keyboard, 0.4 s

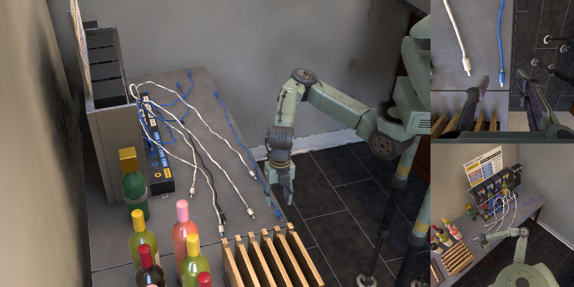R 176 1078 1058, 1 100 -4, 97 0 26, 52. Base. Camera 1924, -2 62 78, 100 3 0

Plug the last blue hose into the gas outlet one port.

> f7 x31
